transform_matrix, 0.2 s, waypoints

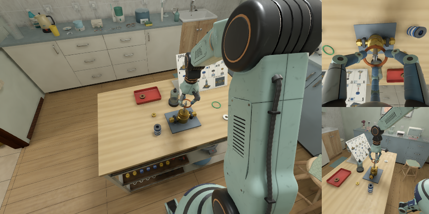R 477 -96 993, 0 -1 -100, 54 84 -1, 49, tips 0 -31 146, 30 16 146, -28 16 147. Base. Camera 43 188 1553, 60 -19 -77, -30 -96 0
matrix: -0.842 0.539 0.002 0.477 0.539 0.842 -0.008 -0.096 -0.006 -0.006 -1.000 0.993; gripper: 0.049; thumb: 0.000 -0.031 0.146; index: 0.030 0.016 0.146; middle: -0.028 0.016 0.147
base: 0.000 0.000 0.000

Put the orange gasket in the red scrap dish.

matrix: -0.842 0.539 -0.002 0.490 0.539 0.842 -0.007 -0.089 -0.002 -0.007 -1.000 1.023; gripper: 0.034; thumb: 0.000 -0.024 0.144; index: 0.017 0.009 0.142; middle: -0.016 0.009 0.142
base: 0.000 0.000 -0.001
